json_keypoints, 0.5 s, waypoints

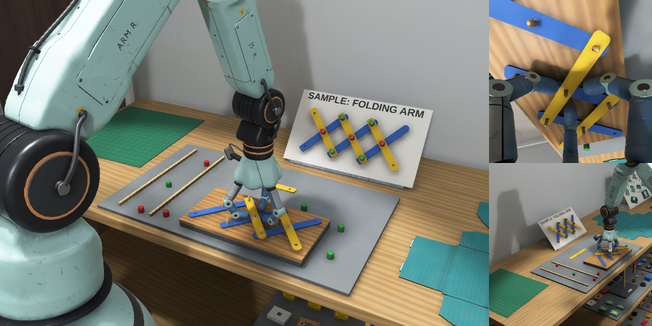R 411 -73 35, 1 1 -100, 64 -77 -1, 36, tips 0 -26 133, 22 13 132, -22 13 133. Base. Camera -335 -472 618, 76 44 -47, 49 -87 -1
{"arm": {"points": [410.7, -75.0, 155.0, 393.4, -51.8, 35.3, 429.2, -94.8, 34.9], "thumb": [0.0, -26.3, 132.5], "index": [22.0, 13.2, 132.5], "middle": [-22.4, 13.1, 132.5]}, "base": [0.0, 0.0, 0.000]}

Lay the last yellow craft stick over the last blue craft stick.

{"arm": {"points": [461.2, -56.6, 181.3, 438.7, -38.4, 61.5, 484.3, -71.1, 61.2], "thumb": [0.0, -25.8, 132.4], "index": [22.3, 13.3, 132.6], "middle": [-22.4, 13.3, 132.6]}, "base": [-0.7, -0.9, -0.001]}
